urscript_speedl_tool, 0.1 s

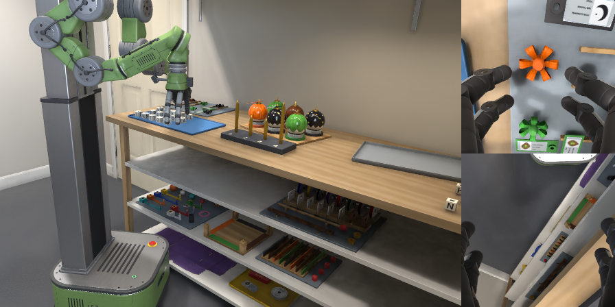R -173 317 1298, 0 100 0, 11 0 99, 126, tips 18 -74 147, 18 74 147, -18 74 147, -18 -74 147. L -264 424 2111, -1 100 -1, 59 1 81, 54, tips 18 35 147, 18 -35 147, -18 -35 147, -18 35 147. Base. Camera 478, 1 33 94, 100 -4 0

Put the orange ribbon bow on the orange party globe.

speedl(in_tool([0.000, 0.000, 0.000, 0.00, 0.00, 0.00]), a=5) # right
rq_move(0) # right
set_thumb([0.000, 0.000, 0.000]) # right
set_index([0.000, 0.000, 0.000]) # right
set_middle([0.000, 0.000, 0.000]) # right
set_ring([0.000, 0.000, 0.000]) # right
speedl(in_tool([0.002, 0.005, 0.081, 0.00, 0.00, 0.00]), a=5) # left
rq_move(145) # left
set_thumb([0.000, 0.000, 0.000]) # left
set_index([0.000, 0.000, 0.000]) # left
set_middle([0.000, 0.000, 0.000]) # left
set_ring([0.000, 0.000, 0.000]) # left
set_base([0.000, 0.000, 0.00])
